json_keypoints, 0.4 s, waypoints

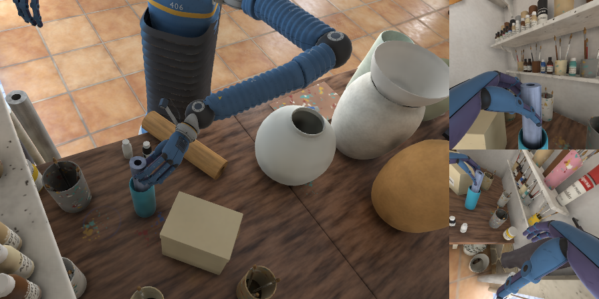R 592 -225 1206, 0 0 -100, 100 0 0, 116, tips 15 -27 139, 23 111 142, 6 111 142, -11 111 137. L 915 148 1007, 53 -62 -58, -84 -31 -44, 42, tips 15 -8 144, 24 -67 143, 6 -63 143, -10 -59 137. Camera 1305 359 1780, -57 -1 -82, -21 97 14
{"right": {"points": [592.0, -224.8, 1326.0, 523.7, -224.8, 1206.2, 659.9, -224.8, 1205.9], "thumb": [15.0, -27.0, 138.7], "index": [23.0, 110.7, 142.2], "middle": [6.1, 111.0, 142.1], "ring": [-10.6, 111.5, 137.5]}, "left": {"points": [851.1, 222.3, 1077.0, 888.4, 138.5, 993.6, 940.9, 157.8, 1020.7], "thumb": [15.0, -7.8, 144.2], "index": [23.7, -66.9, 142.7], "middle": [6.2, -63.0, 142.5], "ring": [-10.3, -58.6, 137.4]}}

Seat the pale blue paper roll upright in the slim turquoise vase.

{"right": {"points": [591.8, -224.8, 1325.9, 523.5, -224.9, 1206.0, 659.7, -224.9, 1205.8]}, "left": {"points": [851.0, 222.5, 1066.8, 894.7, 141.0, 986.9, 934.4, 155.7, 1007.4], "thumb": [16.3, -19.4, 145.5], "index": [22.3, -55.8, 139.5], "middle": [6.1, -61.1, 141.7], "ring": [-10.3, -58.6, 137.5]}}
